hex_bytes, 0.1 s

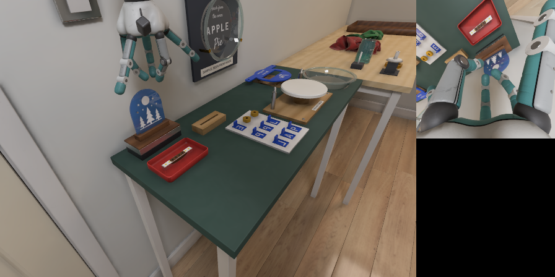R -139 166 510, -1 100 3, -78 -3 63, 23, tips 0 -19 146, 111 -36 131, 12 16 147, -11 15 147, -112 -36 129. Camera 398, -3 57 82, 100 5 0

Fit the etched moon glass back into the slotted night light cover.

8007E87F5800800800DB2800800800800800800800800800800800800800800800
